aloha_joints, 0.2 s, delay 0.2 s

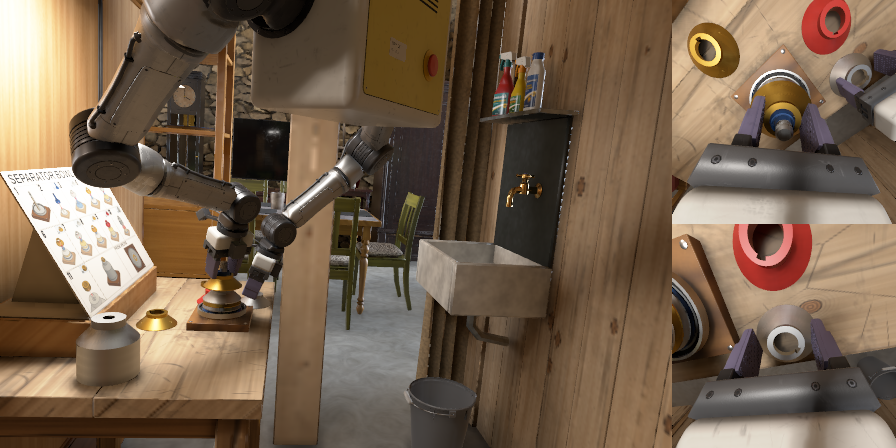R joints 47 46 -102 89 38 -32 -144, 433 -255 40, 29 21 -94, 58 -81 0, 61. L joints 53 1 -104 85 33 -73 -92, 399 -111 124, 34 -7 -94, -21 -98 0, 45. Torso joints 582. Base. Camera -402 655 404, 54 -83 -14, -83 -55 7
[0.930, 0.020, -1.820, 1.486, 0.567, -1.275, -1.612, 0.48, 0.820, 0.809, -1.772, 1.557, 0.657, -0.566, -2.511, 0.65, 0.582, 0.000, 0.000, 0.000]

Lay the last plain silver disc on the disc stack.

[0.902, 0.007, -1.836, 1.425, 0.547, -1.231, -1.618, 0.65, 0.817, 0.805, -1.771, 1.552, 0.653, -0.566, -2.508, 0.11, 0.582, 0.000, 0.000, 0.000]
